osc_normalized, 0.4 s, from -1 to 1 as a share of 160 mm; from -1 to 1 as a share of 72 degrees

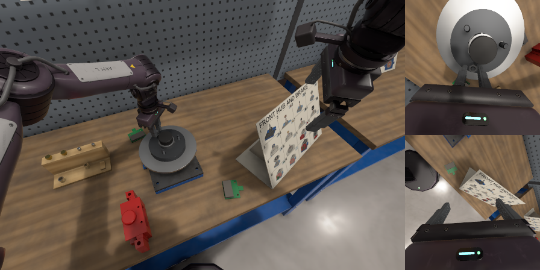R 444 -235 454, 29 0 -96, 94 -19 28, 110. L 622 182 150, 1 0 -100, -94 34 -1, 25. Base. Head 0 50. Camera 134 -1 720, 63 0 -77, 0 -100 0

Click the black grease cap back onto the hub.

[0.000, 0.002, 0.000, 0.000, 0.000, 0.000, -1.00, -0.051, -0.066, 0.167, 0.001, 0.005, 0.174, 0.54, 0.000, 0.000, 0.000, 0.000, 0.000]
